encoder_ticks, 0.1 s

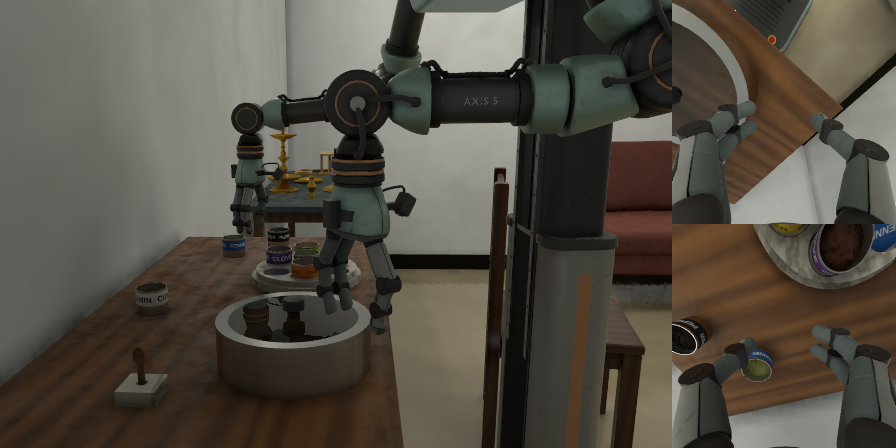R joints 1 25 82 25 -84 -71, 416 -403 96, 0 0 -100, 37 93 0, 61, tips 0 -40 145, 12 39 146, -12 39 147. L joints -33 11 123 9 -89 -54, 238 267 133, 0 0 -100, -50 86 -1, 61, tips 0 40 145, 12 -39 146, -12 -38 146. Torso joints 931. Base. Camera 295 913 373, -5 -98 -21, -100 5 -1
2059,2332,2986,2335,1093,1236,61,0,-40,145,12,39,146,-12,39,147,1668,2169,3449,2152,1036,1433,61,0,40,145,12,-39,146,-12,-38,146,931,0,0,2048

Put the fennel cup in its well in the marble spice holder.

2152,2360,2841,2363,1127,1245,62,0,-40,145,12,39,146,-12,39,147,1668,2168,3448,2152,1035,1433,62,0,40,145,12,-39,146,-12,-39,146,931,0,0,2048
